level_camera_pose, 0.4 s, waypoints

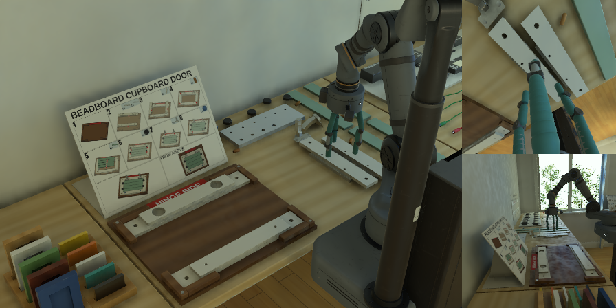R 317 1057 1523, -1 100 -1, 75 1 66, 79. Base. Camera 1906, 0 58 82, 100 0 0
R579764631499600499575501566079 B500500500

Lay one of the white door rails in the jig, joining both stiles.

R581769634500600499579500561079
